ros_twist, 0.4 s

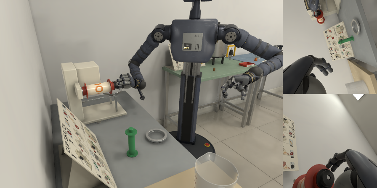R 488 -387 240, 67 -74 0, 55 50 67, 46, tips 15 16 124, 24 77 126, 6 77 125, -10 40 66, -21 39 60. L 498 240 246, 94 -3 -35, -2 99 -12, 58, tips 15 -10 124, 24 -83 125, 7 -83 125, -10 -40 66, -21 -39 59. Base. Camera 1432 78 634, -87 -29 -40, -30 95 -2

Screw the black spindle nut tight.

right_twist: {linear: {x: 0.000, y: 0.000, z: -0.001}, angular: {x: -1.29, y: 1.39, z: 0.01}}
right_gripper: {position: 0.046}
right_thumb: {thumb_x: 0.000, thumb_y: 0.000, thumb_z: 0.000}
right_index: {index_x: 0.000, index_y: 0.000, index_z: 0.000}
right_middle: {middle_x: 0.000, middle_y: 0.000, middle_z: 0.000}
right_ring: {ring_x: 0.000, ring_y: 0.000, ring_z: 0.000}
right_little: {little_x: 0.000, little_y: 0.000, little_z: 0.000}
left_twist: {linear: {x: 0.000, y: 0.000, z: 0.000}, angular: {x: 0.00, y: 0.00, z: 0.00}}
left_gripper: {position: 0.059}
left_thumb: {thumb_x: 0.000, thumb_y: 0.000, thumb_z: 0.000}
left_index: {index_x: 0.000, index_y: 0.000, index_z: 0.000}
left_middle: {middle_x: 0.000, middle_y: 0.000, middle_z: 0.000}
left_ring: {ring_x: 0.000, ring_y: 0.000, ring_z: 0.000}
left_little: {little_x: 0.000, little_y: 0.000, little_z: 0.000}
cmd_vel: {linear: {x: 0.000, y: 0.000}, angular: {z: 0.000}}
